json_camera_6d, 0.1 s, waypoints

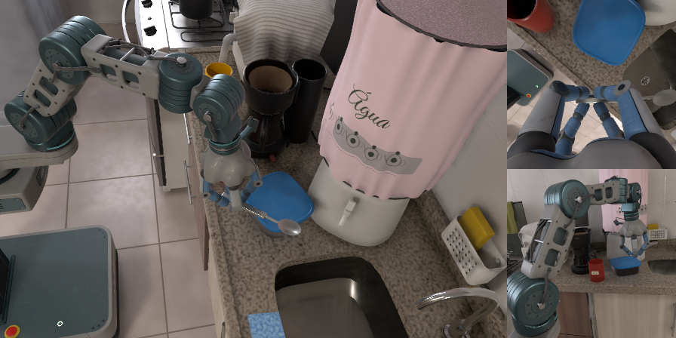R -44 63 914, 5 68 73, 24 70 -67, 17, tips 0 -18 156, 18 0 156, 0 18 156, -18 0 156. Camera 1803, 10 -63 -77
{"arm": {"position": [-0.044, 0.063, 0.914], "rotation": [0.970, -0.210, 0.125, 0.238, 0.703, -0.670], "gripper": 0.017, "thumb": [0.000, -0.018, 0.156], "index": [0.018, 0.000, 0.156], "middle": [0.000, 0.018, 0.156], "ring": [-0.018, 0.000, 0.156]}}

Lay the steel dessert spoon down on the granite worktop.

{"arm": {"position": [-0.042, 0.093, 0.935], "rotation": [0.998, 0.044, -0.036, -0.057, 0.747, -0.662], "gripper": 0.002, "thumb": [-0.002, 0.003, 0.144], "index": [-0.015, -0.002, 0.132], "middle": [-0.008, -0.016, 0.133], "ring": [0.022, -0.001, 0.123]}}
